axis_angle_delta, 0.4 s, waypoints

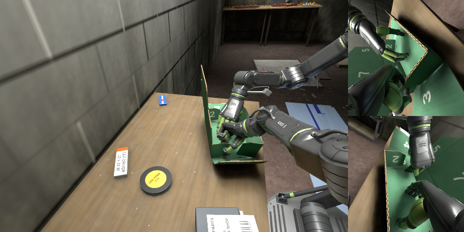R 464 -34 817, 1 1 -100, 34 94 1, 72, tips 12 4 124, 21 90 125, 4 92 126, -12 92 122, -28 93 108. L 495 113 839, 53 35 -77, -38 91 16, 0, tips 18 -35 107, 20 -49 106, 6 -46 63, -10 -43 56, -22 -42 51. Base. Camera 472 654 1356, 28 -78 -56, -95 -30 -6

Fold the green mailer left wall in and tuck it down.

right position: -1.0 0.2 -0.5; rotation: 0.01 0.10 -0.99 6.9; gripper: 7.1; thumb: 0.6 -0.1 0.0; index: 0.0 0.1 0.0; middle: 0.0 -0.4 0.0; ring: 0.0 0.0 0.0; little: 0.0 0.0 0.0
left position: 1.2 0.0 -0.5; rotation: 0.05 0.02 -1.00 7.0; gripper: 0.0; thumb: 0.3 -2.6 -1.8; index: 0.5 2.1 -1.8; middle: 0.0 0.0 0.0; ring: 0.0 0.0 0.0; little: 0.0 0.0 0.0
base: 0.0 0.0 0.0
